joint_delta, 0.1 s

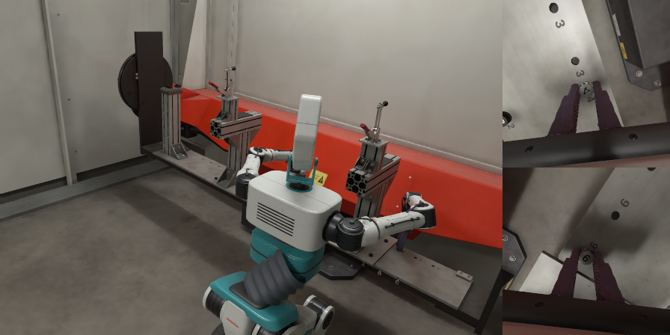R joints 98 32 -115 63 -74 75 92, 588 -279 29, 0 0 -100, -91 -42 0, 24. L joints 93 37 -106 54 100 -80 -88, 599 359 30, 0 1 -100, 97 -23 0, 24. Torso joints 42. Base. Camera -1031 -662 1043, 71 58 -41, 66 -75 7

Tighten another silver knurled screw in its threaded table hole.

R523492458501535484777491 L506500493503508501221491 T497 B500500500
